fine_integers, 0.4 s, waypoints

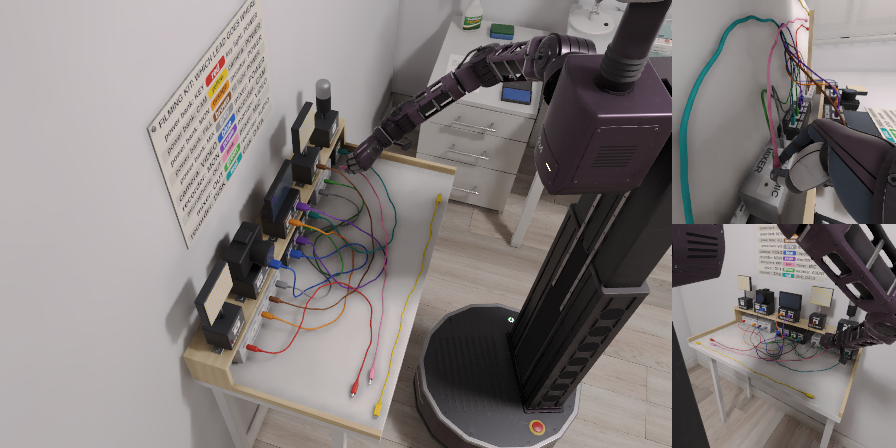R 483 -350 849, 69 -25 -68, 34 94 0, 0, tips 13 31 104, 13 49 105, 5 38 53, -8 36 47, -17 32 46. Base. Camera 550 803 2048, -2 -62 -78, -100 3 0
48253,-34972,84926,4070,22929,-1737,0,1285,3078,10387,1329,4852,10531,541,3818,5319,-825,3598,4696,-1673,3183,4562,0,0,0

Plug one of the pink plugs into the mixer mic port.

49270,-35352,82956,3518,23238,-1404,0,1555,4942,9602,1719,2952,9712,537,3817,5307,-837,3611,4649,-1614,3187,4594,1,3,0
